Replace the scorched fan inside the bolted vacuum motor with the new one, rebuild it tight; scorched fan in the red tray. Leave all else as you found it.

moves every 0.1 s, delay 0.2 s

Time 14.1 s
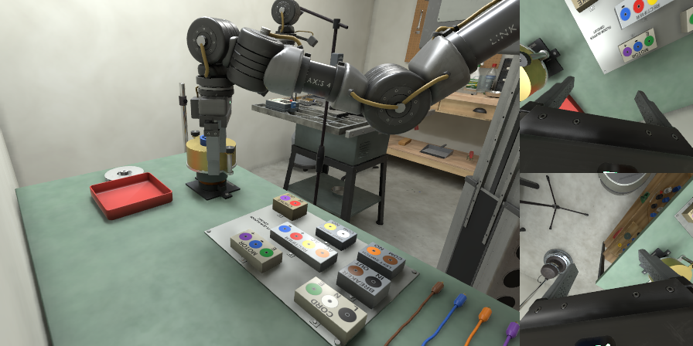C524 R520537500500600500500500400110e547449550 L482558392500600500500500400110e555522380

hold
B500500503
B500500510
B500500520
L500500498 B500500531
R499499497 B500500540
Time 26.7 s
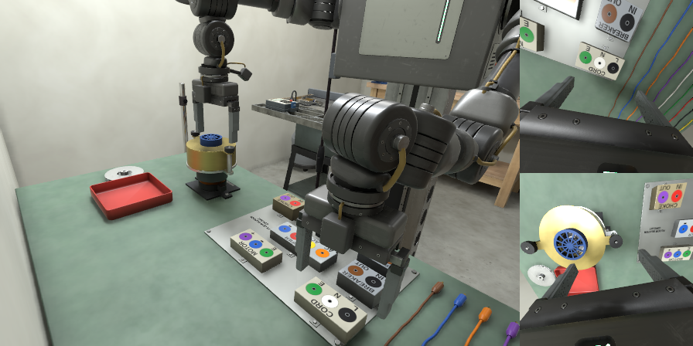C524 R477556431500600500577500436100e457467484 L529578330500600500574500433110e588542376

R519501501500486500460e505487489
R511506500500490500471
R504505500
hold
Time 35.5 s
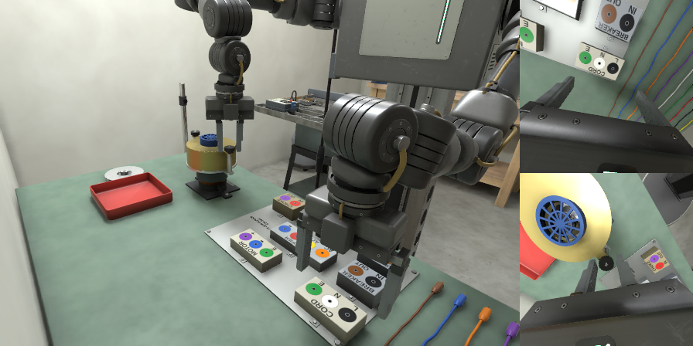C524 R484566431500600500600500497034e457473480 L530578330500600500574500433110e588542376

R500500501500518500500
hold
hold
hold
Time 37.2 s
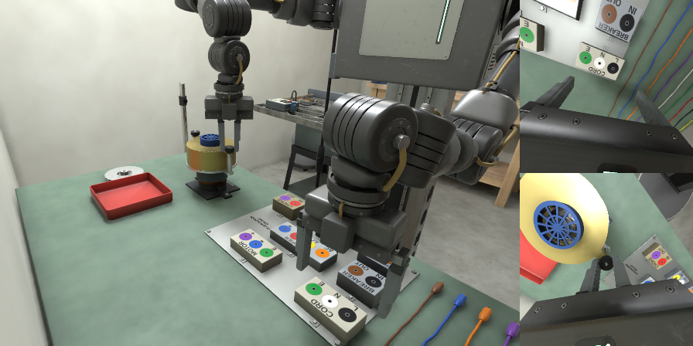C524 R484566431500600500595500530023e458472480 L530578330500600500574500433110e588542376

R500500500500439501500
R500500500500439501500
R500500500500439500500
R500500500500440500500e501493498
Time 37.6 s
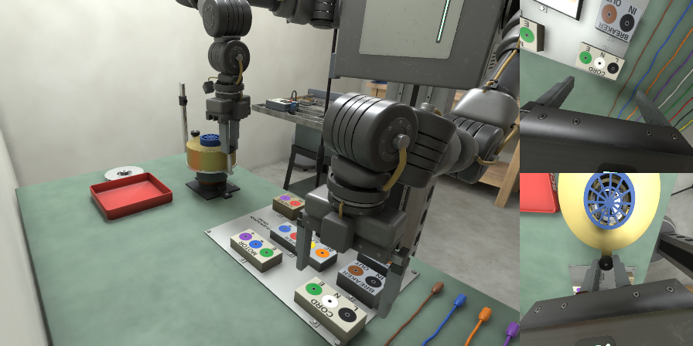C524 R484566431500600500537500593023e458469479 L530578330500600500574500433110e588542376

R500500500500440500500
R500500500500440500500
R500500500500440500500e502493497
R500500500500440500500
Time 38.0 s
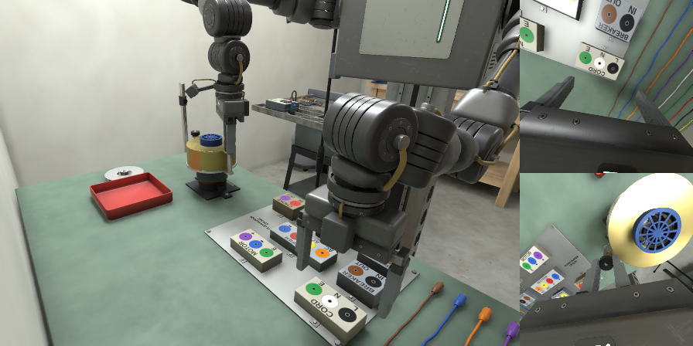C524 R484566431500600500453500588023e458467478 L530578330500600500574500433110e588542376

R500500500500440500500
R500500500500440500500
R500500500500440500500e502493497
R500500500500440500500
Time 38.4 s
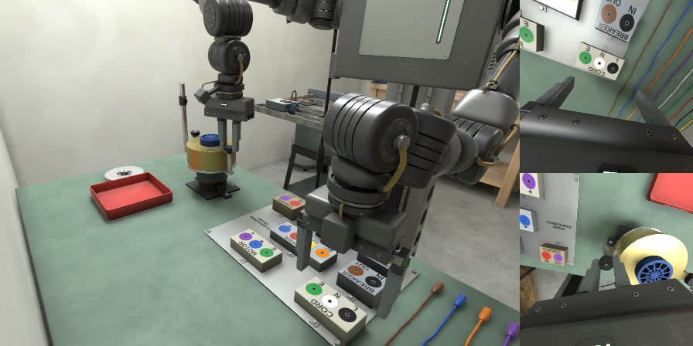C524 R484566431500600500402500519023e459465477 L530578330500600500574500433110e588542376

R500500500500440500500
R500500500500440500500e500501500
R500500500500440500500
R500500500500441500500
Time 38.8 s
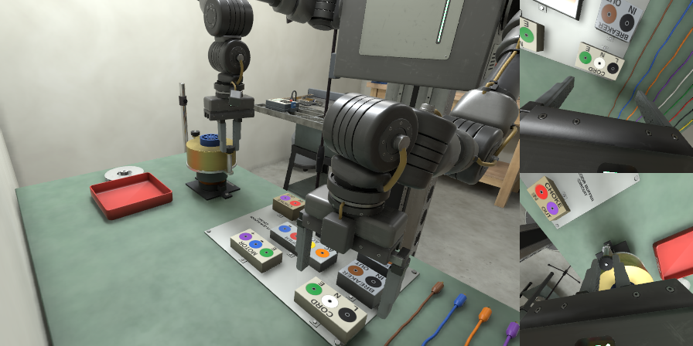C524 R484566431500600500423500436023e460463476 L530578330500600500574500433110e588542376

R500500500500441500500
R500500500500443500500
R500500500500448500500
R500500500500463500500
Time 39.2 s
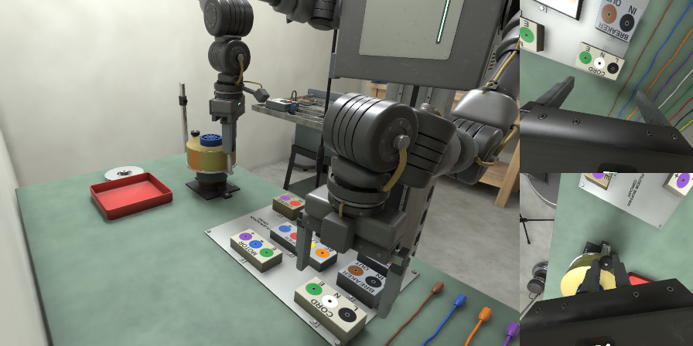C524 R484566431500600500498500400023e460462476 L530578330500600500574500433110e588542376

R500500500500482500500
hold
hold
R500500500500500500511
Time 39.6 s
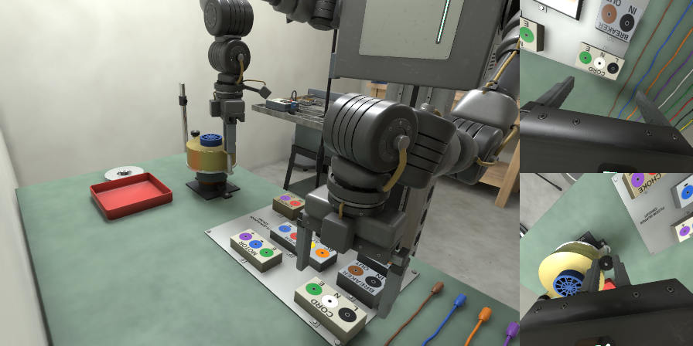C524 R484566431500600500531500405023e460461476 L530578330500600500574500433110e588542376

hold
hold
hold
R500500500500503500500
R501500500500519500500
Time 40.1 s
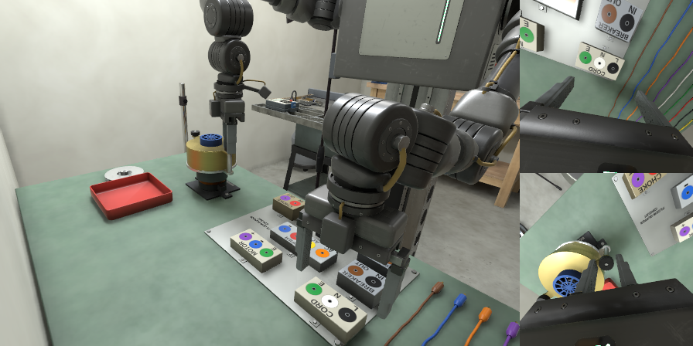C524 R484566431500600500531500405034e460461476 L530578330500600500574500433110e588542376

R501500500500536500500
R500500500500549500500e499503501
R499499500500556500500
R500499500500559500500
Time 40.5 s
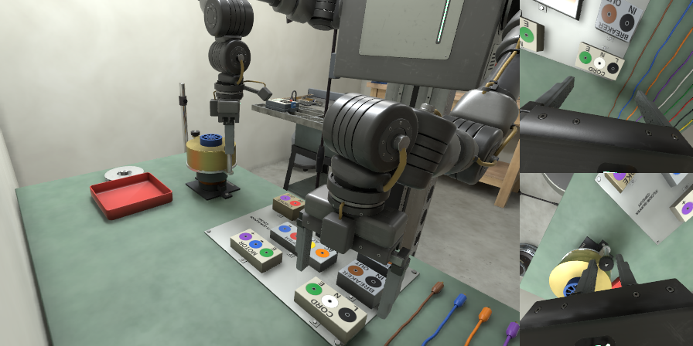C524 R484566431500600500485500401034e460463476 L530578330500600500574500433110e588542376

R501500500500561500500e498505503
R500500500500560500500
R500500500500560500500
R500500500500559500500
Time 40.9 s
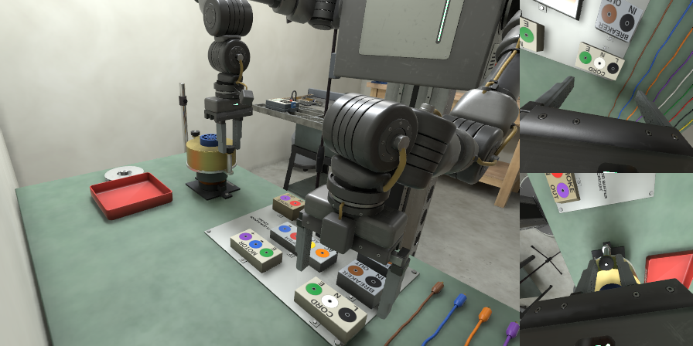C524 R484566431500600500415500448034e459465477 L530578330500600500574500433110e588542376

R500500501500561500500e499504502
R500500501500560501500
R500500500500560501500
R501500500500560500500
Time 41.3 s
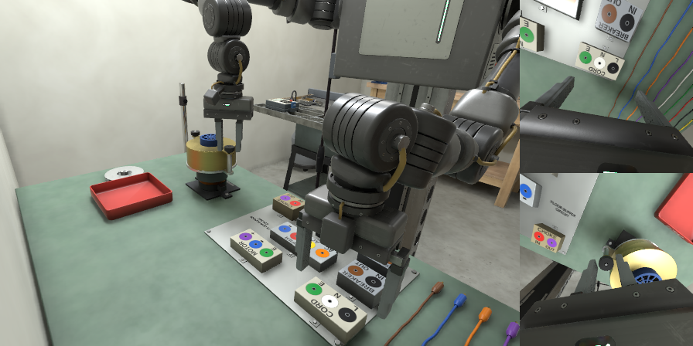C524 R484565432500600500405500532034e458467478 L529578330500600500574500433110e588542376

R501500500500560500500e498504503
R500500500500560500500
R500500500500560500500
R500500500500560500500e499505502
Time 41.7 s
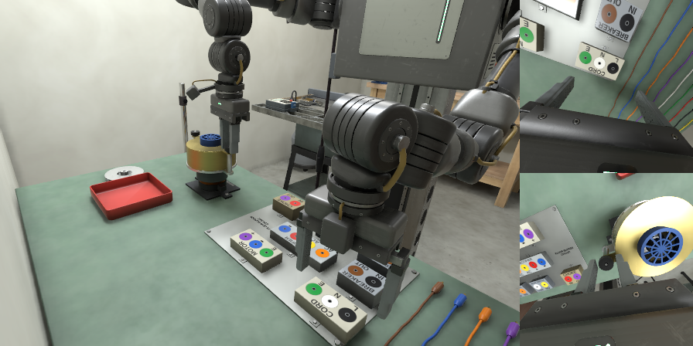C524 R484566431500600500465500594034e458470479 L530578330500600500574500433110e588542376

R500500500500560500500
R500499500500560500500e499503502
R500500500500560500500
R500500500500560500500e501494498
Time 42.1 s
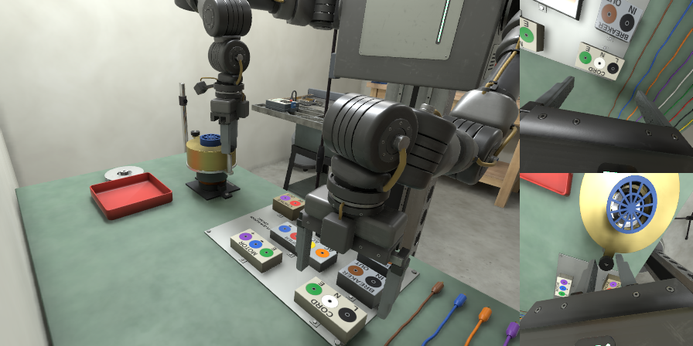C524 R484566431500600500550500587034e457472480 L530578330500600500574500433110e588542376

R501500500500560500500
R501499500500560500500e500499500
R501500500500559500500
R500500500500554500500
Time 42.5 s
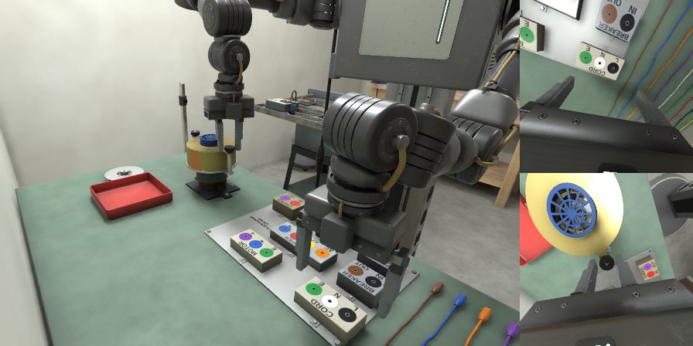C524 R484566431500600500599500517034e458472480 L530578330500600500574500433110e588542376

R500500500500545500500e499502501
R500500500500528500500
hold
hold
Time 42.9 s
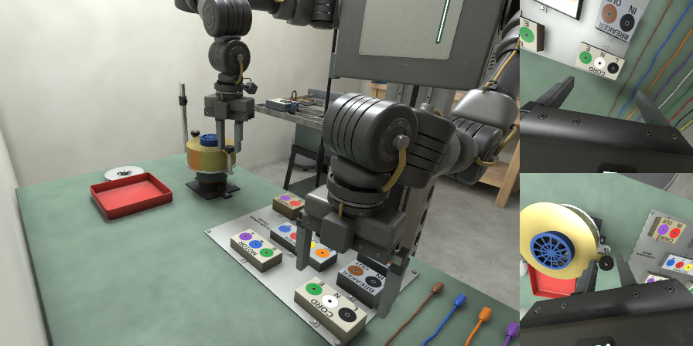C524 R484565431500600500590500455034e457473480 L529578330500600500574500433110e588542376

hold
R500500500500500500466
hold
hold
hold
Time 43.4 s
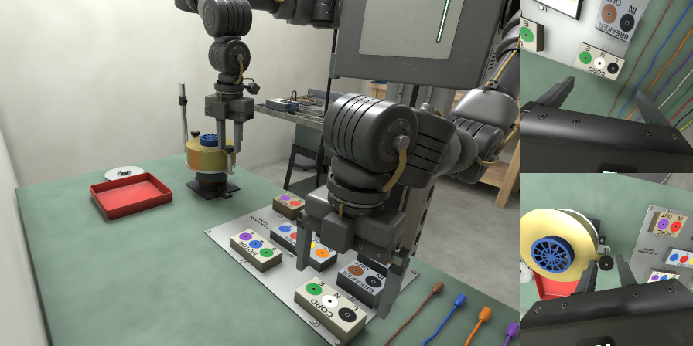C524 R484566431500600500589500454030e457473480 L530578330500600500574500433110e588542376

hold
hold
R500500500500497500500
R500500500500482500500
R500499500500464500500
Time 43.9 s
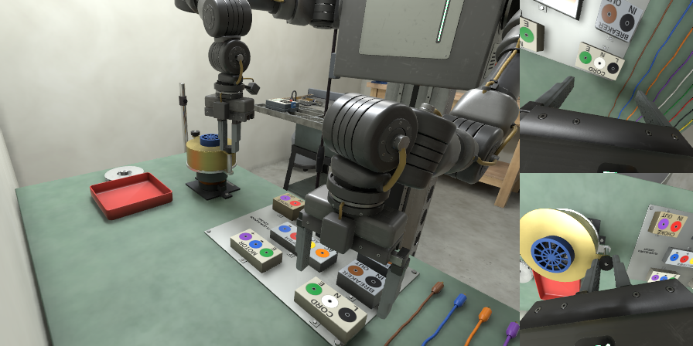C524 R484566431500600500589500454023e457473480 L530578330500600500574500433110e588542376

R500499500500450500500
R500499500500443500500e500493500
R500499500500441500500
R500499500500440500500
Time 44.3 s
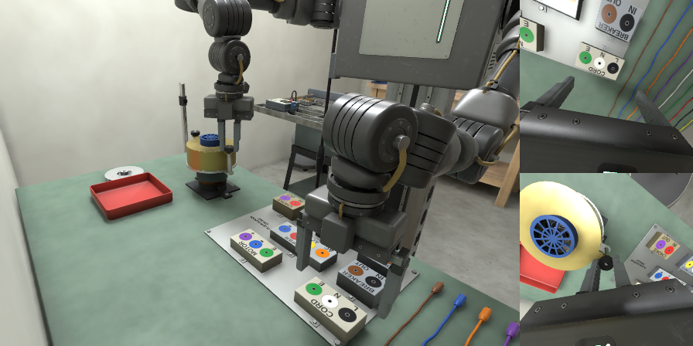C524 R484566431500600500600500509023e458471480 L530578330500600500574500433110e588542376

R500499500500439500500e502493497
R500499500500440500500
R500499500500441500500
R500499500500440500500e502493497
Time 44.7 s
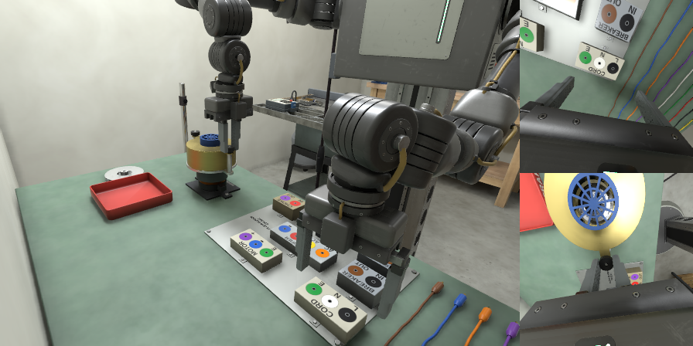C524 R484566431500600500557500582023e458469479 L530578330500600500574500433110e588542376

R500499500500440500500
R500499500500440500500
R500499500500439500500
R500499500500439500500e502492497
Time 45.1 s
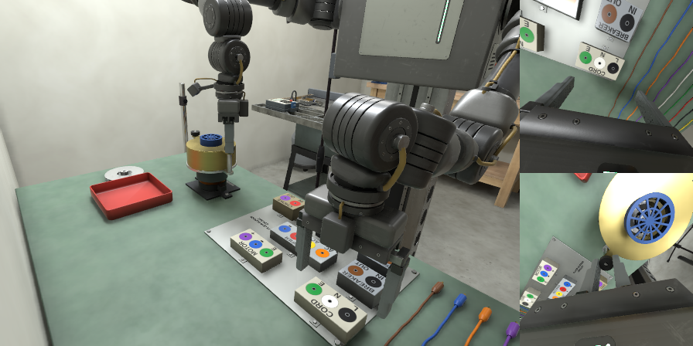C524 R484566431500600500474500596023e458467478 L530578330500600500574500433110e588542376

R500499500500439500500
R500499500500440501500
R500499500500441500500e502493497
R500499500500440500500
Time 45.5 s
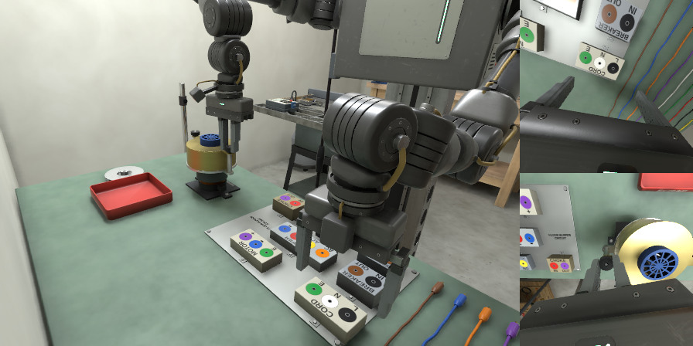C524 R484565431500600500409500540023e459464477 L530578330500600500574500433110e588542376

R500499500500440501500
R500499500500440500500e500503500
R500499500500440500500
R500499500500440500500
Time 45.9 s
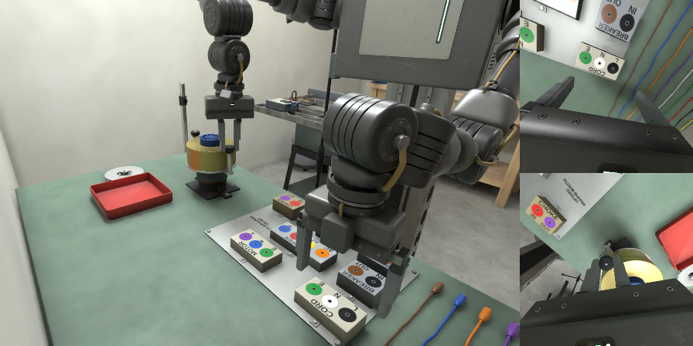C524 R484565431500600500411500455023e459463477 L530578330500600500574500433110e588542376

R500499500500440500500
R500499500500440500500
R500499500500446500500
R500499500500455500500e501493499
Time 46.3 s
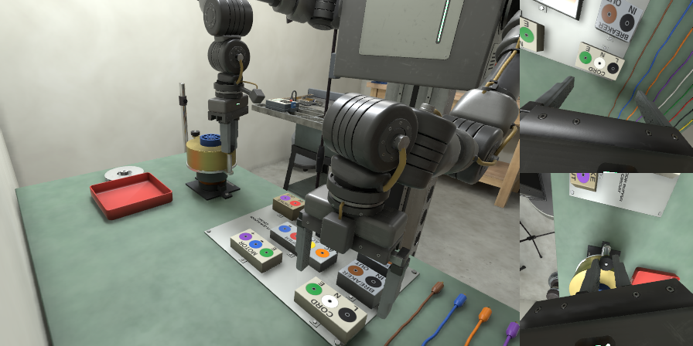C524 R484565431500600500477500403023e460462476 L530578330500600500574500433110e588542376

R500499500500473500500
R500500500500490500500
hold
hold
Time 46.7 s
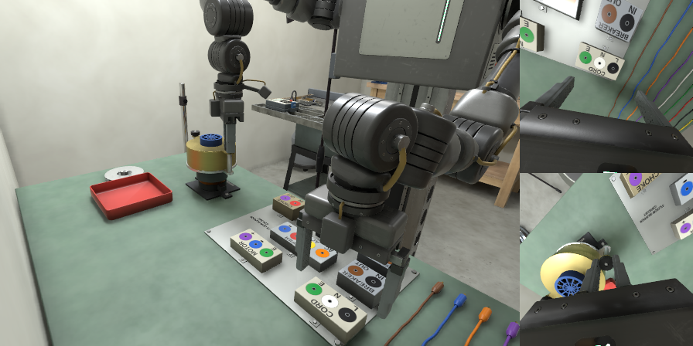C524 R484565431500600500530500405023e460461475 L530578330500600500574500433110e588542376

R500500500500500500511
hold
hold
hold
R501499500500503500500
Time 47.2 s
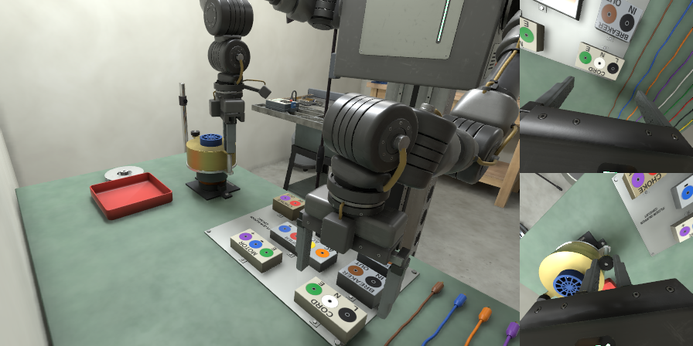C524 R484565431500600500531500405034e460461475 L530578330500600500574500433110e588542376

R501499500500518500500
R500500500500536500500
R500500500500550500500e498504503
R500500501500556500500
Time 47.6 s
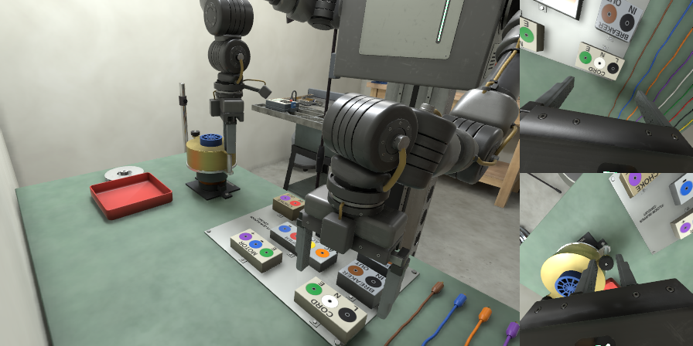C524 R484565431500600500513500401034e460462476 L530578330500600500574500433110e588542376

R500500501500559500500
R500500500500560500500e498505503
R500500500500560500500
R501500500500560501500
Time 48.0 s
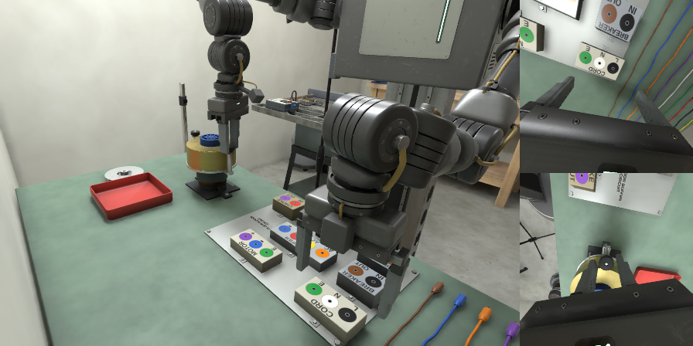C524 R484565432500600500436501423034e459464477 L530578330500600500574500433110e588542376

R501500500500560501500e499505501
R500500500500561500500
R500500500500560500500
R500500500500560500500e498504503
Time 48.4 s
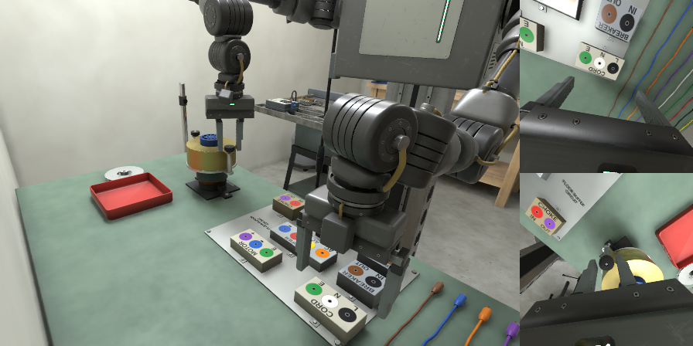C524 R484565432500600500400500500034e459466478 L530578330500600500574500433110e588542376

R500500500500560500500
R500500500500561500500
R500500500500560500500e499504502
R500499500500560500500
